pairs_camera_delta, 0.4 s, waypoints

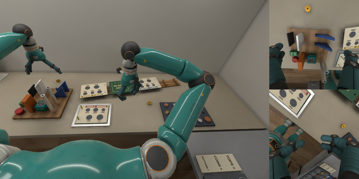R -27 33 606, -5 74 67, 66 -47 58, 38, tips 0 -31 131, 12 24 131, -12 24 131. L -545 -103 738, -6 73 68, 100 0 8, 126, tips 0 88 137, 12 -87 138, -12 -87 138. Base. Camera 651, 6 -73 -68

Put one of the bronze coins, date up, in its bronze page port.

R: position x=+100 y=-12 z=+21 rotation rx=-0.5 ry=+9.9 rz=+9.3 grip=-4 thumb thumb_x=+0 thumb_y=+3 thumb_z=+0 index index_x=+0 index_y=-2 index_z=+0 middle middle_x=+0 middle_y=-2 middle_z=+0 | L: position x=+0 y=+0 z=-1 thumb thumb_x=+0 thumb_y=+0 thumb_z=-1 index index_x=+0 index_y=-1 index_z=-1 middle middle_x=+0 middle_y=+0 middle_z=+1 | base forward=+0 left=+0 turn_left=+0.0
